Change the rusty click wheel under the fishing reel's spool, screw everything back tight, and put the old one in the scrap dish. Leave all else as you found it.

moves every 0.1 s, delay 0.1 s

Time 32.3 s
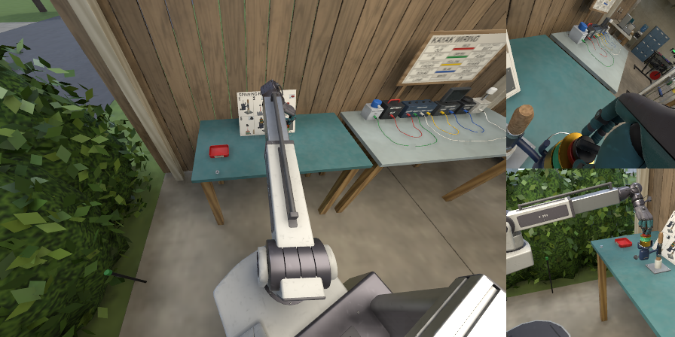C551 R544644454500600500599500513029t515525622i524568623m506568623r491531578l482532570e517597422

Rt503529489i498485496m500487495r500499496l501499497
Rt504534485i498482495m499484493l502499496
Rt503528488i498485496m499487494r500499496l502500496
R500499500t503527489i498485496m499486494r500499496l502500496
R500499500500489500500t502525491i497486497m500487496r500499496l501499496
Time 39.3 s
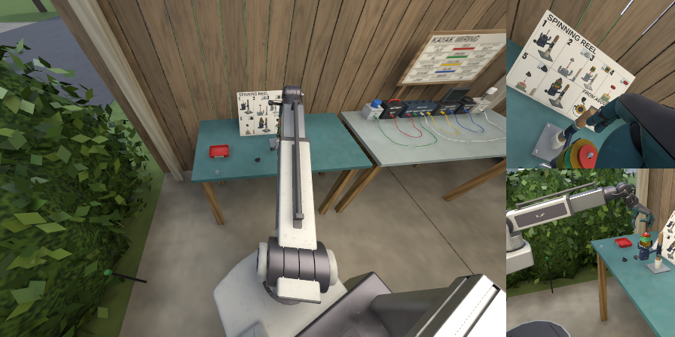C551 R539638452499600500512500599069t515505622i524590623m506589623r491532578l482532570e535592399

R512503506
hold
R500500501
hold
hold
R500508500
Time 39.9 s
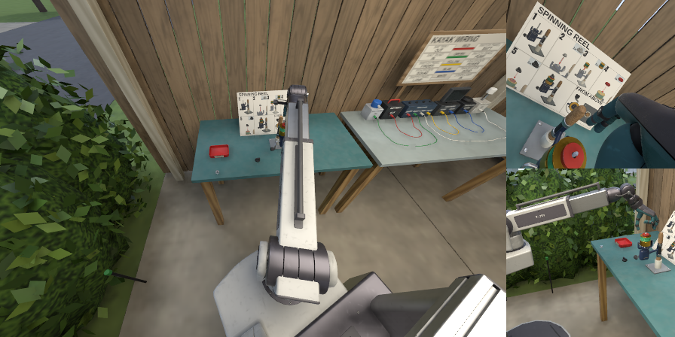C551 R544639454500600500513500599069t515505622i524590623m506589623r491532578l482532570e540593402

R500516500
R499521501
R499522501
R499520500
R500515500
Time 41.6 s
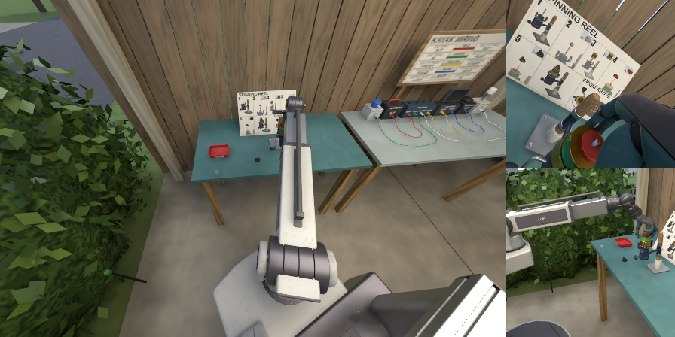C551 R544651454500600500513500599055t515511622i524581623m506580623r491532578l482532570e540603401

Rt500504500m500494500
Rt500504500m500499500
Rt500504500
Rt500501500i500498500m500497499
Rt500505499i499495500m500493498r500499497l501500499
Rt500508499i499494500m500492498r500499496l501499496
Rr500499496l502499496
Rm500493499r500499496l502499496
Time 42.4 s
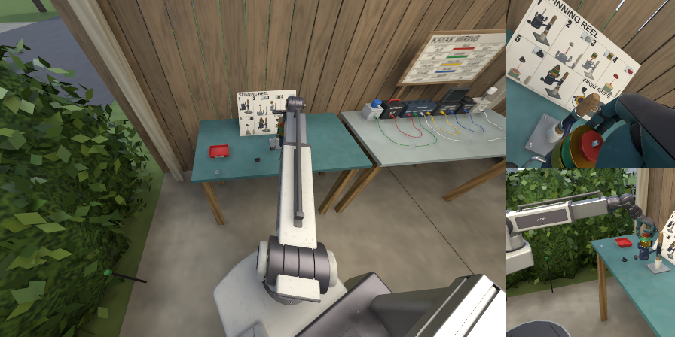C551 R544651454500600500513500599048t515515622i524579623m506577623r491531577l482532568e540603401

Rr500499496l501500496
Rr500499496l501499496
Rr500499496l501499496
R499498500r500499496l501500496
R499491500
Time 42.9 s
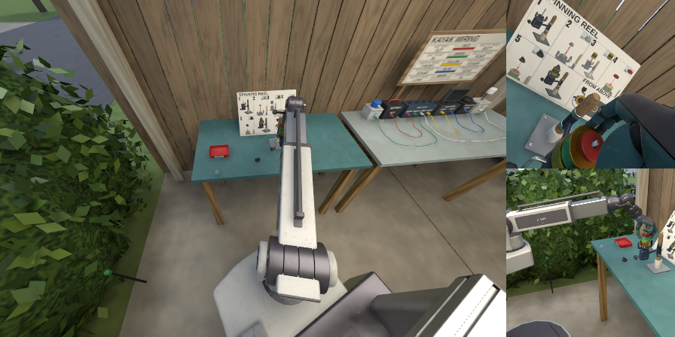C551 R544651454500600500513500599048t515516622i524579623m506577623r492529571l484530561e540603401

R499483500r500499496
R499476500t501508499r500499496l500500498
R499470500
R499467500r500500496
R499467500
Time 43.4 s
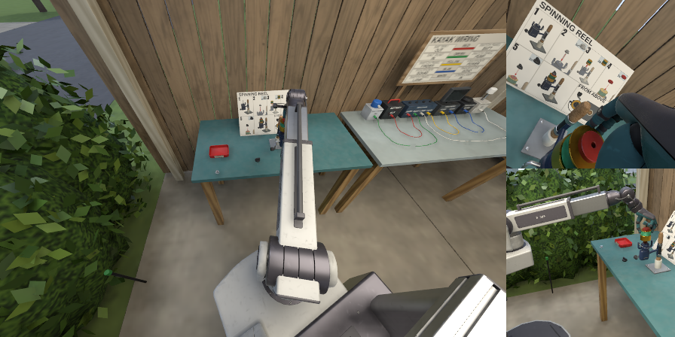C551 R544641454500600500513500599048t515515622i524579623m506577623r492528567l484530557e540595401

R499473500
R500482501
R500491501
hold
hold
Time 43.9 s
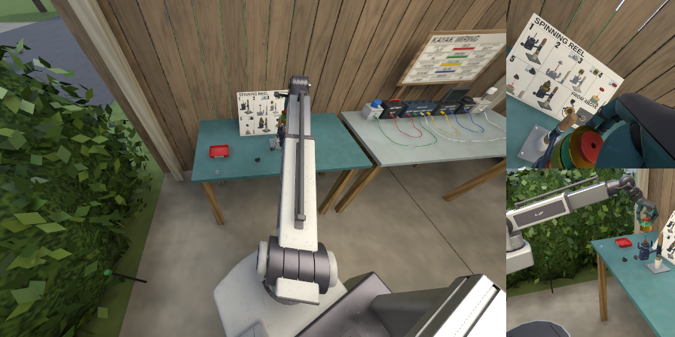C551 R544629454500600500513500599048t516515622i524579623m506577623r492528565l484530556e540585402

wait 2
R506498499500501500500
R515497497500502500500
R528498495500503500500t499509499i500496500r500501498l500501501
R538500493500504500500
R544505491500505500500
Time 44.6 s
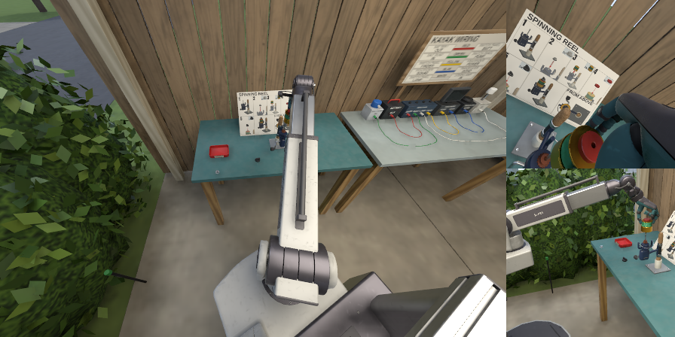C551 R551629452500600500515500599048t516515622i524579623m506577623r492528565l483531556e545584401

R545512491500505500500
R539525493500505499500
R530536495500505499500
R519544497500504500500
R511548498500503500500
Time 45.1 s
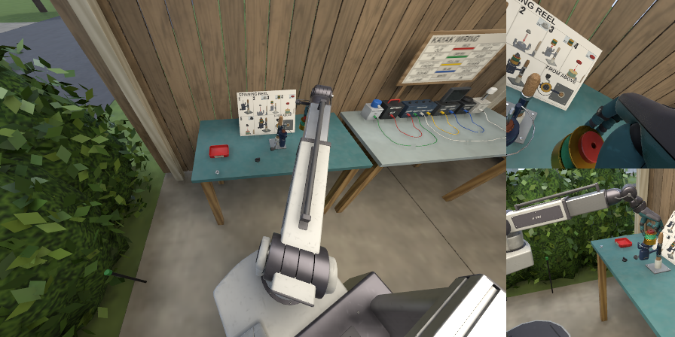C551 R572639448500600500524500597048t514515622i524579623m506577623r492529564l483531556e561593397

R508550499500503499500
R507550499500503499500t501509498i500497500
R506550499500503499500
R505550499500503500500
R504550500500502500500
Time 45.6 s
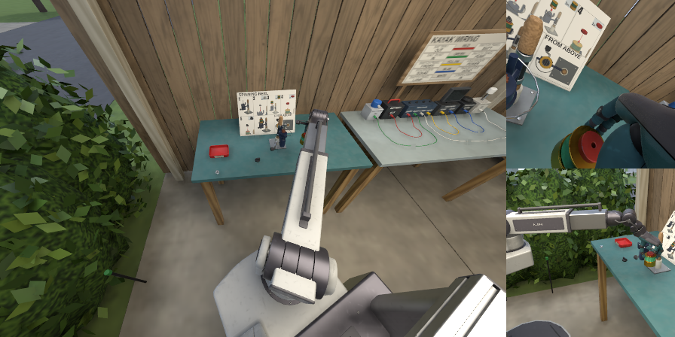C551 R578666446500600500530500595048t515515622i524579623m506577623r492529564l483531556e564616396

R503547500
R501540500
R500533500500501500500
R499523500
R499515500
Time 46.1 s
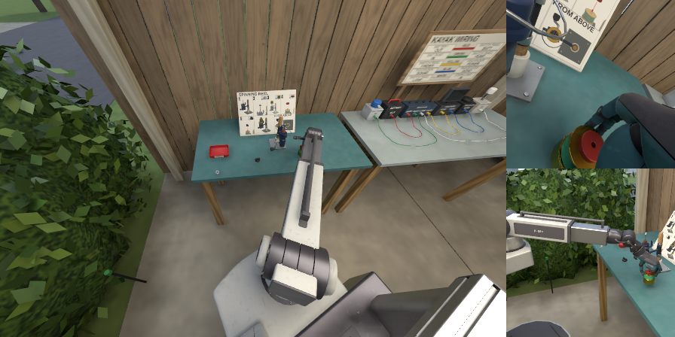C551 R579690446500600500532500595047t515515622i524579623m506577623r492529564l483531556e565636396

R499507500
hold
hold
R500500501t501504500i500498500m500497500r500500499
R500499501t500499500i500499500m500499500r500500499l500500499
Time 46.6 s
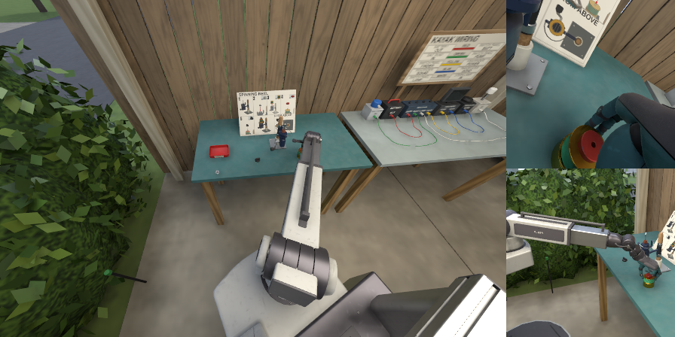C551 R579694446500600500532500595047t515515622i524579623m506577623r492529564l483531556e565640396

Ri500501500m500501500r499500500l500500499
Rr499500500l500500501
Rt500499500i500502500m500501500r500500501l500500501
R499498500i500502500m500502500r501500500
R499491500t500495500i500505500m500505500
R499484501t500492500i500508500m500510500r500501504l500500506
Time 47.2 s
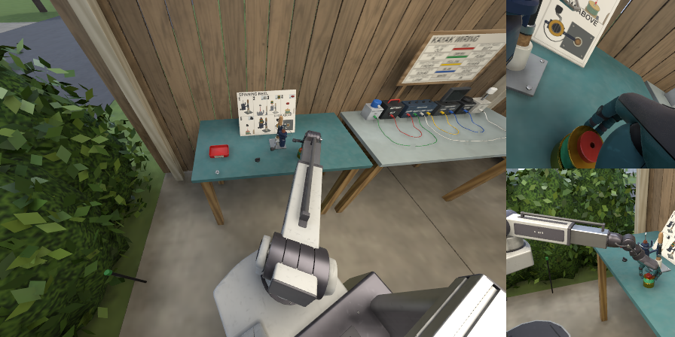C551 R579693446500600500532500595053t515513622i525581623m506579623r492529565l483531556e565639396

R499482501t500492499i499508499m500511499r499501506l500500509
R499485500t500496500i499504500m500507500l500501510
R499492500m500502500r499500503l500501505
R500497501t500501500r500501503l500501504
Rt500501500r500501503
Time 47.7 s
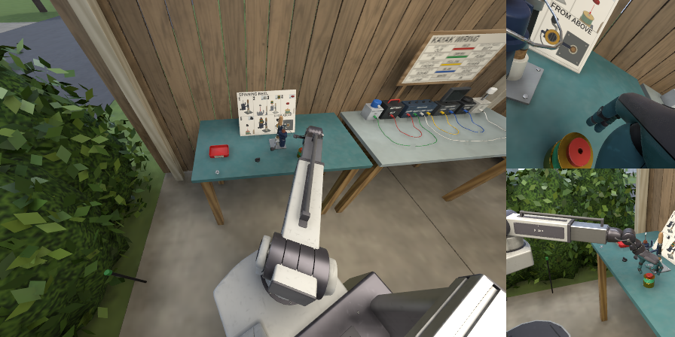C551 R579686446500600500532500595070t515505622i524589623m506590623r492530573l482532565e565633395

Rr500501503
R499498500t500501500m500499500r499501503l500501504
R499491500t500504500i500496500m500495499
R498482501t500507500i500493500m500492499
R495468501500499500500t500510500i500490500m500490500
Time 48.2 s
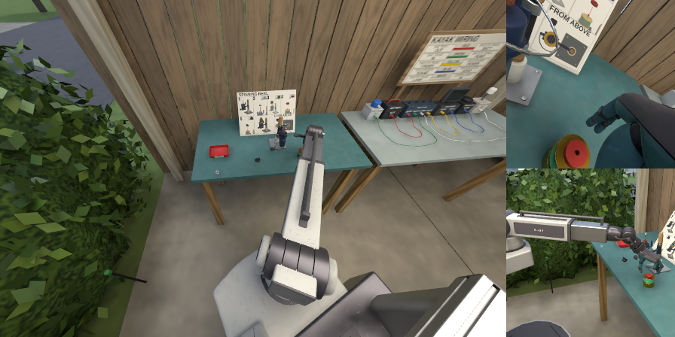C551 R579684446500600500532500595064t515508622i524587623m506587623r491532578l482532570e565631395

R492457502500498500500t500509500i500490500m500489500
R488452503500498500500t500507500i500489500m500489500
R484450504500497500500t500505500i500490500m500493500
R481451504500496500500t500505500i500495500m500495500
R480452504500496500500t500506500i500496500m500496500
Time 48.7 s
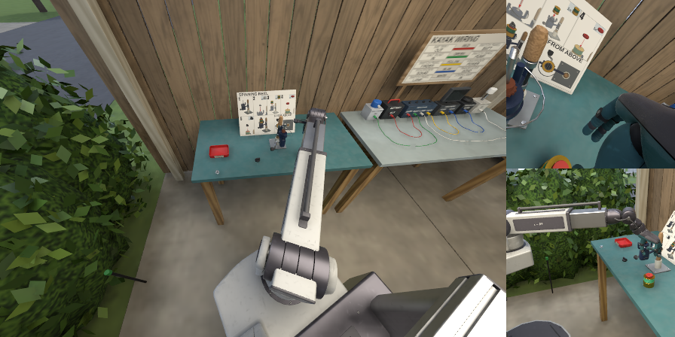C551 R574659447500600500528500596037t515519622i524571623m506572623r491532578l481533570e561612396

R476454505500496500500t500506500i500498500
R471459506499495500500t500507498i499493499m500494499r500499498l501500499
R463472508499495500500t499500500i500499500m500500501r500499500l501500501
R456486510500494500500t500501500m500500501
R457496510500494500500m500502501
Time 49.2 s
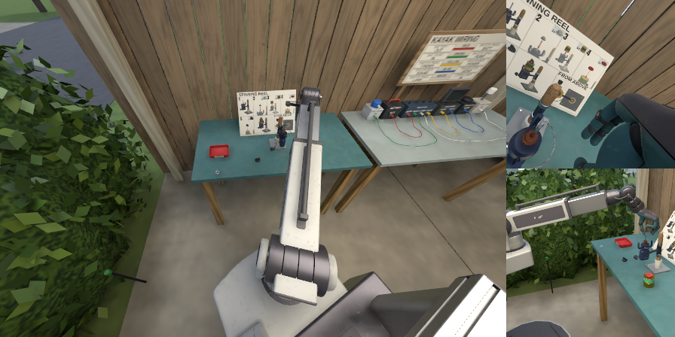C551 R558639451501600500520500598026t515526621i523566623m506567623r491531578l482532570e551593399

R464500508500495501500i500502500
R477506505500497501500i500501500
R488513503
R495522502m500501499
R498528501
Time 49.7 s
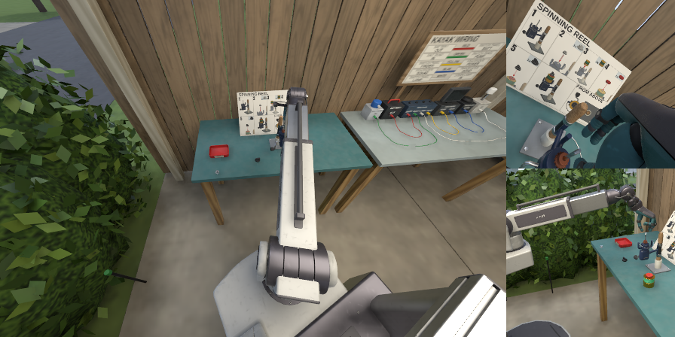C551 R544642454500600500514500599027t515527622i524569623m506568623r491531579l482532571e540595402

R499528501
R500525501
R500521500
R500515500
R499508500
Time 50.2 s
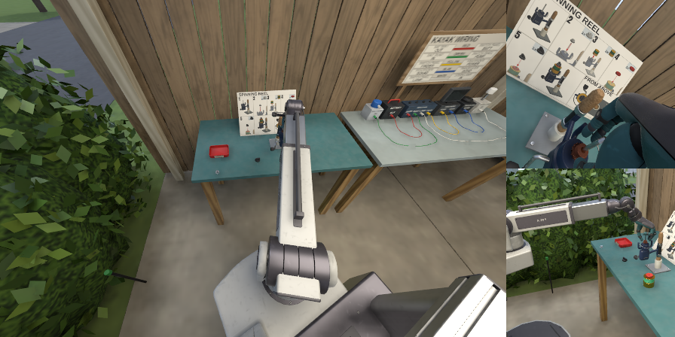C551 R544656454500600500514500599027t515527622i524569623m506569622r491531579l482532571e540606401

hold
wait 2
R500500501t500503500i500497500m500497500
Rt500504500i500495500m500496500
Rt500504500i500495500m500496500
Rt500504500i500494499m500496500
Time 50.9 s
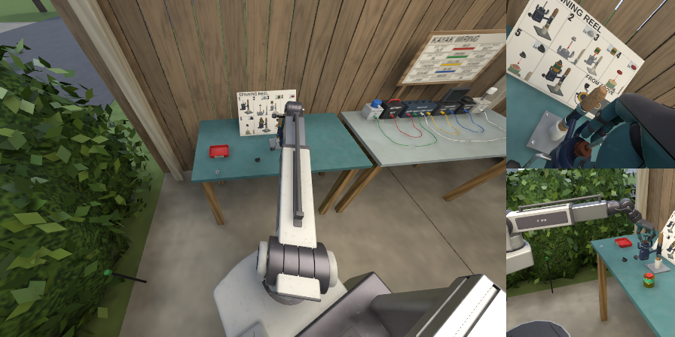C551 R544657454500600500514500599022t515529622i524566623m506567622r491531579l482532571e540608401

Rt500504500m500496500
Rm500496500
Rt500506498i500498500m500497499r500500498l500500499
Rt502517493i499492499m500493497r501499496l501499497
Rt502515494i499493498m500494497l502499496
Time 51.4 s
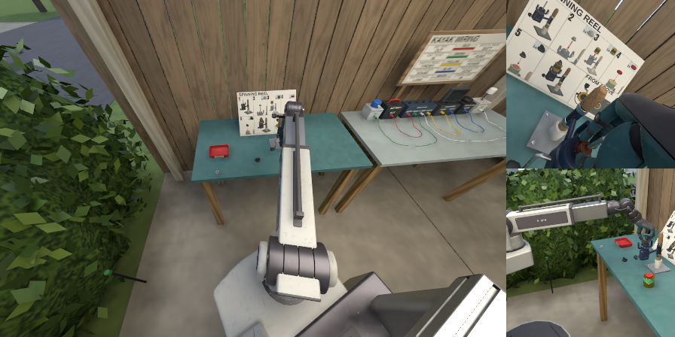C551 R544657454500600500514500599012t515533622i524561622m506561622r491531579l482532570e540608401

Rt501513495m500496498r500499496l502500496
Rr500499496l502500496
Rr500499496l501499496
Rt502511496i499496499m499497499r500499496l501499496
Rt502509497i499497499m499498499r500499496l501499496
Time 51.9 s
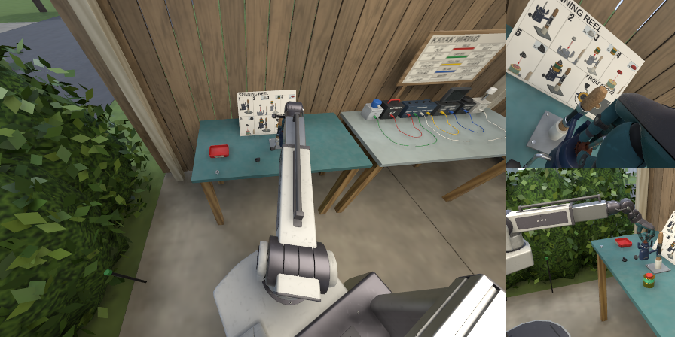C551 R544657454500600500514500599009t515535621i524559622m507560621r492530573l483531564e540608401

Rt502508497r500499496l501500496
R500497501t501507498i499498500m500499500r500499496
R500491501t501506498r500499496l500500498
R499486501r500500496
R499484501t501508497i499496499l500501499
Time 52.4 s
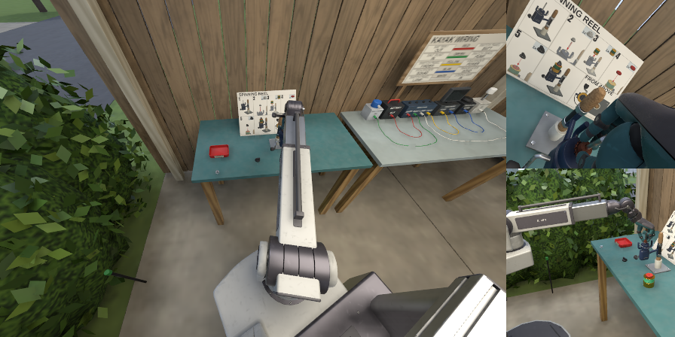C551 R544655454500600500514500599010t515535621i523560622m506560622r492528568l484530558e540607401

R500482501t501509497m500498499r500500497
R500480501r500500497
R499479501t501512496i499493498m500495498
R499478501t501514496i499492498r500501498
R500480501t501514495m500495498
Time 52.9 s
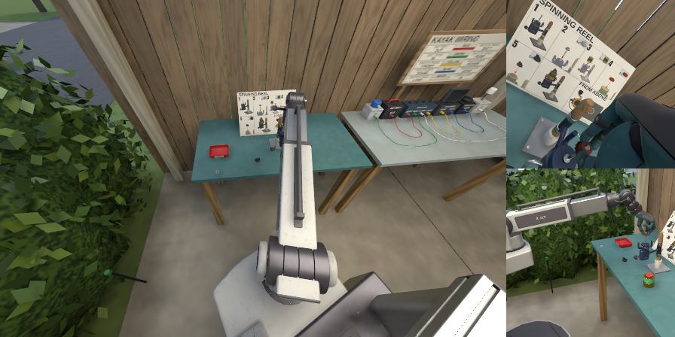C551 R544645454500600500514500599010t515535621i523560622m506560622r492528565l483531556e540598401

R500483501i499491498m500495498
R499489501t501512495i499493498
R499495500t501509497i499495499m500497499
Rt501507498i499496499m500498500
Rt501506498i499497499m500499500
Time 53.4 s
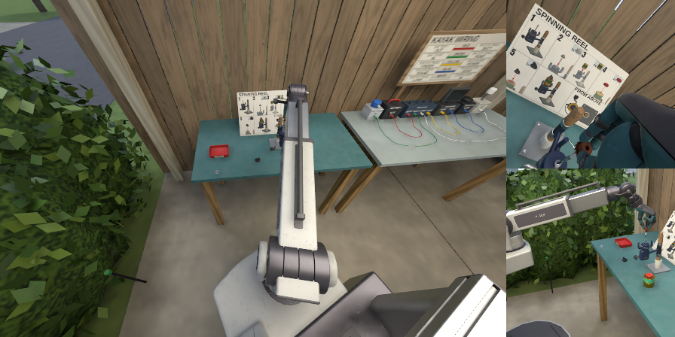C551 R544637454500600500514500599009t515535621i524559622m506560622r492529564l483531556e540592402

Rt501505499l500500502
R495500500500499500500t501503499i500498500m501500500r499501501l500500503
R488500499500498500500t501502499r499501503l500500505
R476500496500497500500i500499500r499500504l501500506
R464500494500495500500t501502499r500500504l501500505
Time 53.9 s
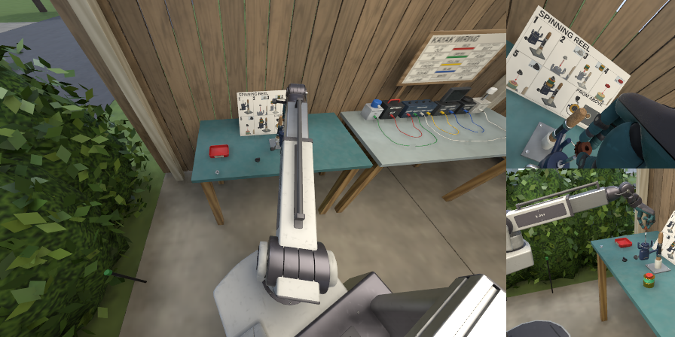C551 R542637454500600500512500599011t515534622i524559622m507561623r492530566l483531559e538591401

R456502492500494500500r500500503l500500505
R452505492500493500500t501504500
R452511492500493500500t501505499i499498500m499499500r500500499l500500501
R454518492500493500500t502506498i499497499m499498499r500500497l501500499
R458525493499493501500t501504498m500499499
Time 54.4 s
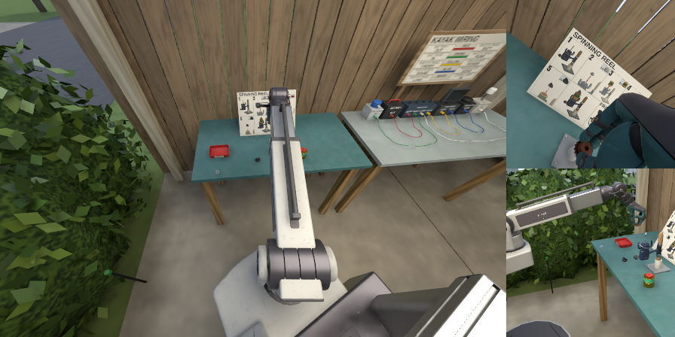C551 R519640450501600500501500600011t515534622i524560622m507561623r492530572l482531564e521594397

R463532494499494501500t501503499i500497499
R469538495500495501500t501507498i499495499m500497499
R474542496500495500500t502513495i499493498m500494498r500500497l501500499
R477544496500495500500t502518493i498490497m499491497r500499496l501500498
R478545496500496501500t502516494m500493497r500499496l501500497
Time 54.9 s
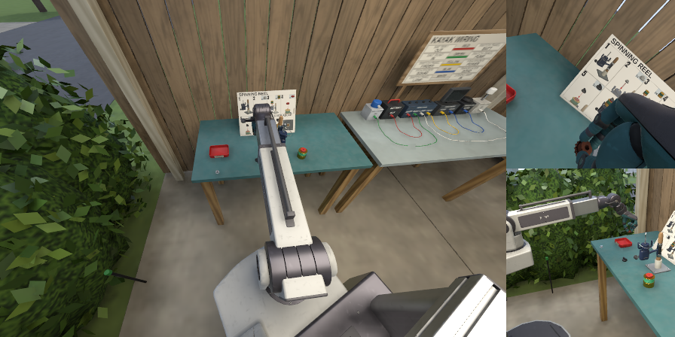C551 R500658446501600500490500600009t516535621i524559622m506560622r492530570l483531562e508609394

R479546497500496501500t502515494r500499496l501500497
R480546497500496500500t502514495i498491498r500500496
R482546497500496500500t501513495i498492498m499494498l500500498
R485547498500497500500m499495498r499500497
R490545499500498500500t501510497i499494499m500496499
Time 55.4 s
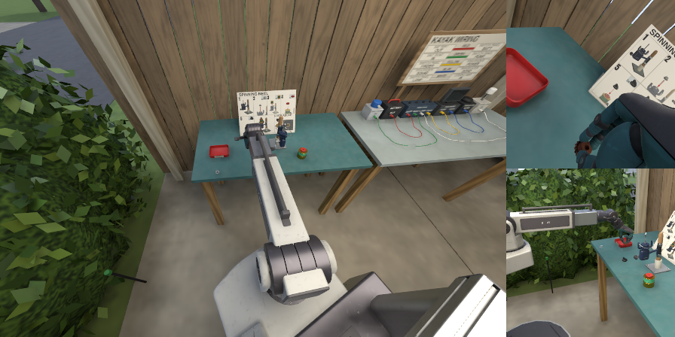C551 R489683444500600500482500598009t516536621i524559622m506559622r493529565l483531557e501630393

R495540499t501506498i499496499m500498499
R498531500t501504498i500497499m500499499r500501499l501500501
R500521501t501503499i500498500m500500499r500501501l501500503
R500511501t501502499i500499500r500501503l501500505
R500504500r499501504l501500505
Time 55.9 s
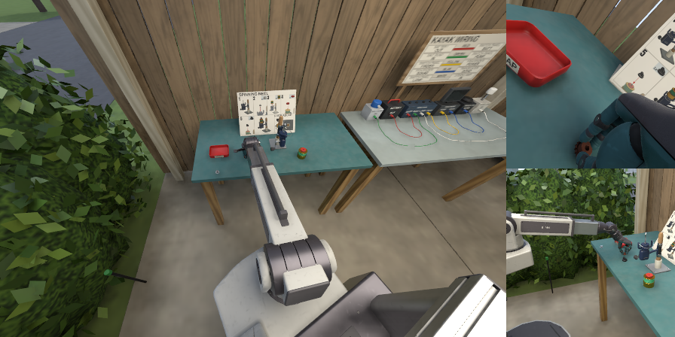C551 R486702444500600500481500598010t515534621i524559622m506560622r492529564l483531557e498646394

Rt501504499l501501505
Rt501506498i499497499m500498500l501501502
Rt502508498i499496499m500497500r500500497l501500499
Rt501504499i499498500m500498500r500500498l500500499
Rt500499500i501500500m500500499r500499500
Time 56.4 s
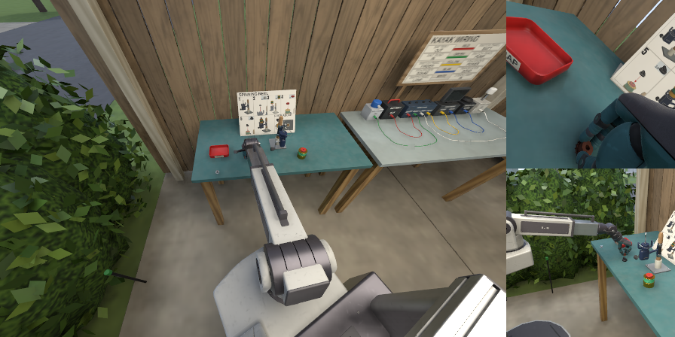C551 R486703444500600500481500598010t515535621i524559622m506560622r492530568l483531561e498647394

R500500501i500501500m500501499r500500501l500500501
Rt500498500m500501500
R499495500500499500500i500501500m500502500
R498487499t500498500i500502500m500502500
R493478495500499500500t500495500i500505501m500505500
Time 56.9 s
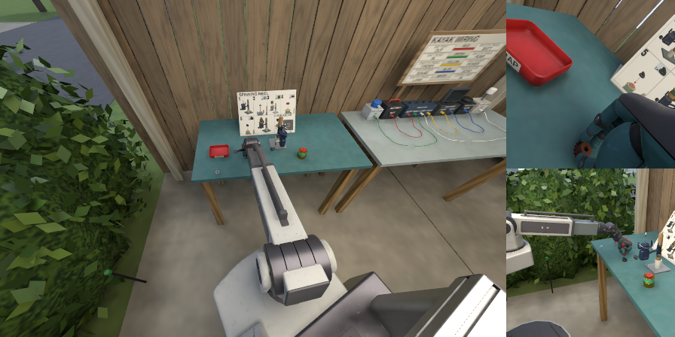C551 R486702444500600500480500598014t515532622i524561623m506562622r492530569l482531561e498646394

R483471488500497500500t500495500i500508500m500506500r500501503l500500502
R472473480500494500500i500506500m500504501r500500505
R464481474500492500500m500502501r499500505l501500505
R460490471500492500500r499501505l500502507
R459495471500492501500t500499500l500502507
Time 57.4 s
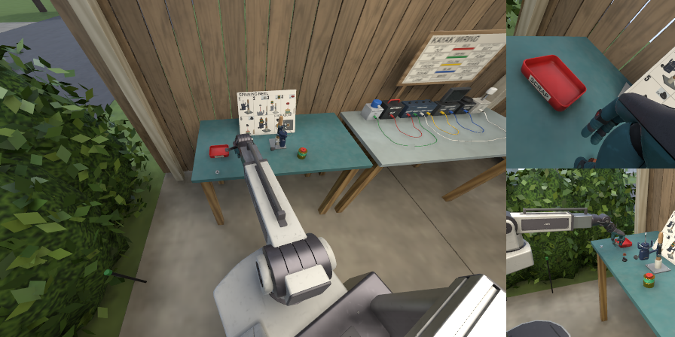C551 R472689434501600500471500596026t515528621i524568623m506568623r492530574l483531565e491636386

R458499471499492501500r500501502l499501504
R458500470499491500500r500500501
R462500472499492500500
R467499476500493501500
R474500482500494501500l501501501
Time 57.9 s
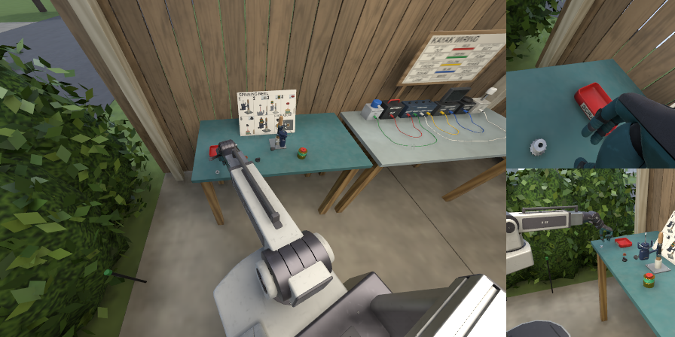C551 R450688419501600500457500590027t515527621i524568623m506568623r491531578l481532570e476634373

R482500488499496501500
R490500493499498501500
R496500498
hold
hold
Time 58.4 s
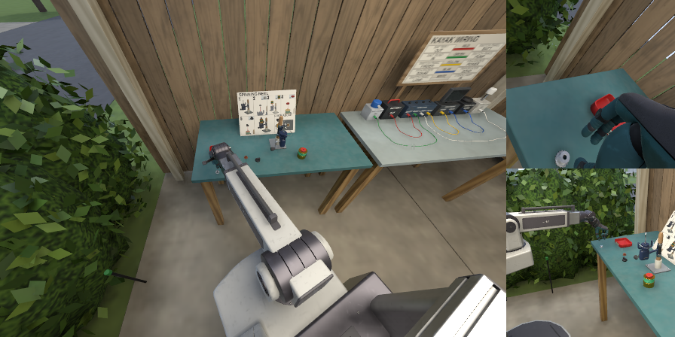C551 R443688414500600500452500588027t515527621i524568623m506568623r491531579l482532570e470634369

hold
hold
hold
R501500501
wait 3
R500509501
R499518500
R498526500
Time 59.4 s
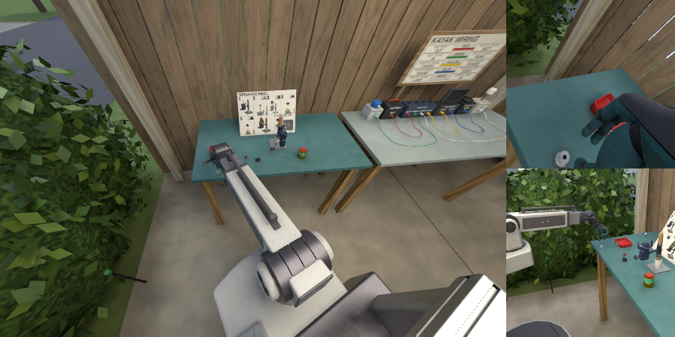C551 R443690414500600500452500588027t515527621i524568623m506568623r491531579l482532570e471635369

R498530500500499500500
R499526501
R500517501
R500508500
R500502500
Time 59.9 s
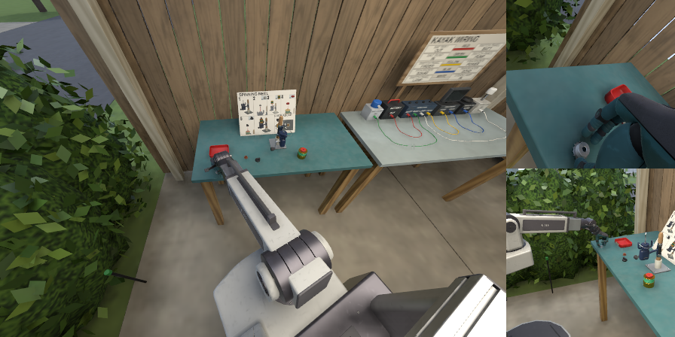C551 R442703414500600500452500587027t515527621i524568623m506568623r491531579l482532570e470646370

hold
hold
R501493501
R500485501
R500478501
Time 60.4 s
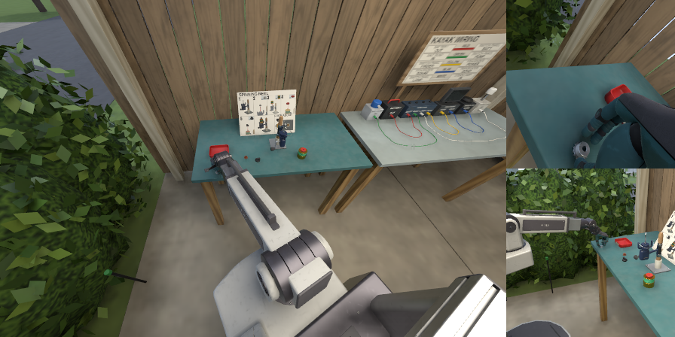C551 R442701414500600500452500587027t515527621i524568623m506568623r491531579l482532570e470646369

R500475501
R501479501
R500486500
R500493501
hold
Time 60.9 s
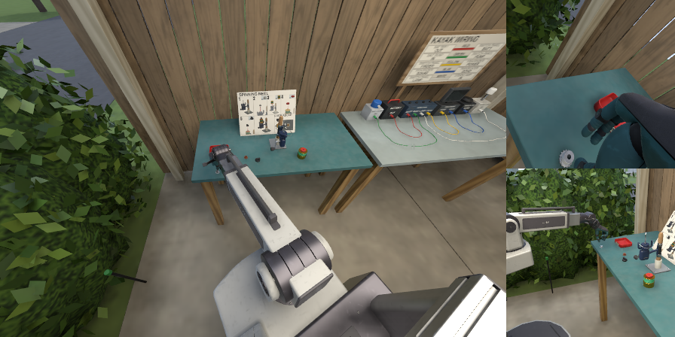C551 R442691413500600500452500587027t515527621i524568623m506568623r491531579l482532570e470636369

hold
hold
R500507500
R500515500
R500522501
R500525501
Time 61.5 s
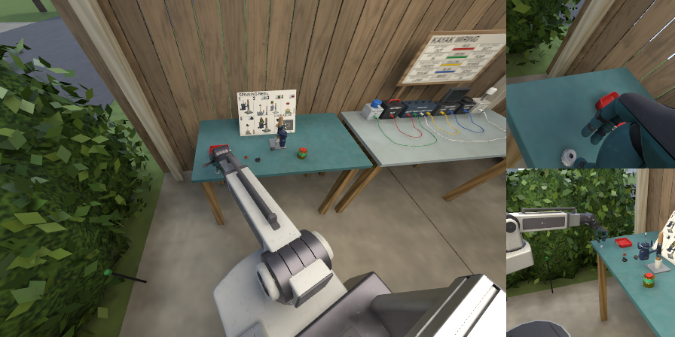C551 R442694413500600500452500587027t515527621i524568623m506568623r491531579l482532570e470639369

R500522501
R500514501
R500507500
hold
hold
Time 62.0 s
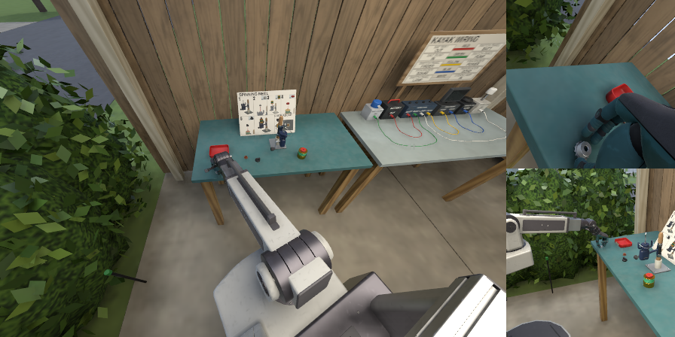C551 R442703414500600500452500587027t515527621i524568623m506568623r491531579l482532570e470646369

hold
Rt500502501i500497500m500496500
R501500501t500504501i500496500m500495500
Rt500504500i500496500m500495500
R500500501t500505500i500495500m500495500
Rt500505500i500495500
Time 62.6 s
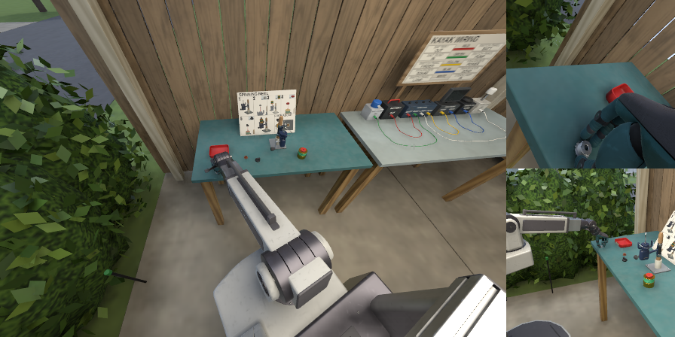C551 R442703413500600500452500587018t515530622i524564623m506563623r491531579l482532570e470646369

Rt501509497i499496499m500495498r500500498l500500499
Rt500501500i499500500m500499500r500500499l500500501
Rt500502499i499499500m500498500l500500501
Rt501509497i499494499m500495498r500499497l501500499
Rt502518493i499489497m500491496r500499496l502499496
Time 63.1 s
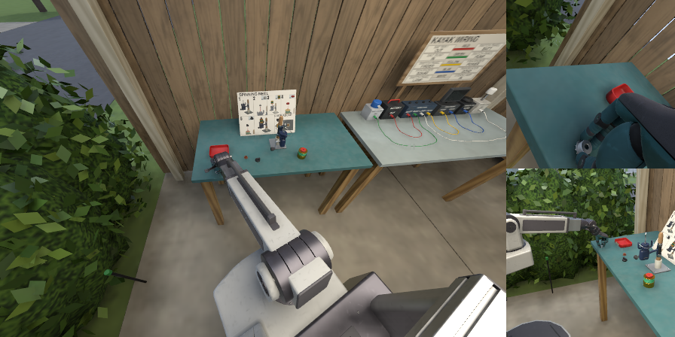C551 R442703414500600500452500587012t515534622i523562623m506560623r491531578l482532570e470646369

Rt501516494i499491498r500499496
Rt501513495i499493498m500493497r500499496l502499496
Rt501511497i499495499m499494498r500499496l501499496
Rt501508497i499497499m499496498r500499496l501499496
Rt501506499i499498500m500497499r500499496l501499496
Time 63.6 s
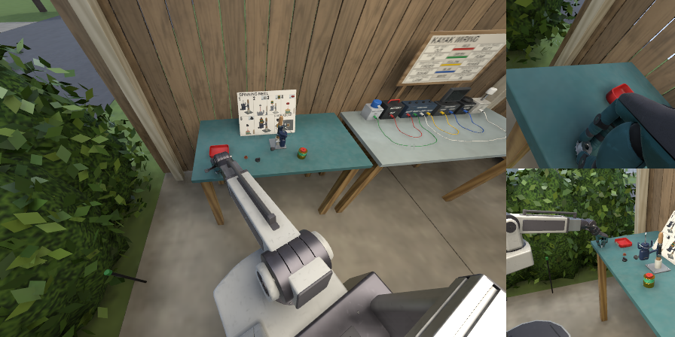C551 R442703413500600500452500587009t515535622i524559622m506559623r491530573l483531563e470646369

R500495501t501504499i500499500m500498499r500499496l501500498
R500487501t501503499i500499500m500499500r500500497l500501500
R501483501t501502499r500501499l500501503
R501484501t500502499i500499500r500501501l500501505
R500489500t500501500m500499500r500501502l500501505
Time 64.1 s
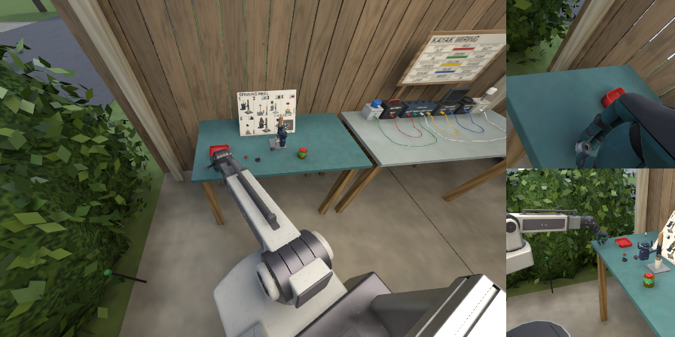C551 R442698414500600500452500587011t515534622i524560622m506559623r492529570l483531562e470643369

R500495501i499500500r500500502l500501505
R500499501r500500502
Rm500500499l500501503
Rr500501501l500501503
R501496501
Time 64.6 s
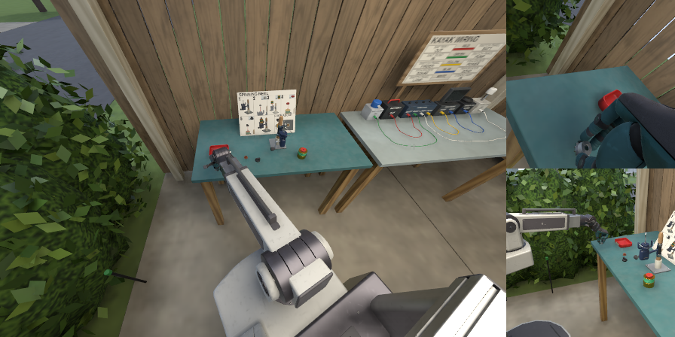C551 R442696414500600500452500587012t515533622i523561623m506559623r492530575l483532567e470640369

R501487501t500503499i500499500
R504475502500501500500t500505499i500498500m500498500r500499498l501500500
R509463504500502500500t500505498r500499496l501499498
R517458507500504500500t501505498i500497499m500497499l501499497
R525458511500506500500t501504499r500499496
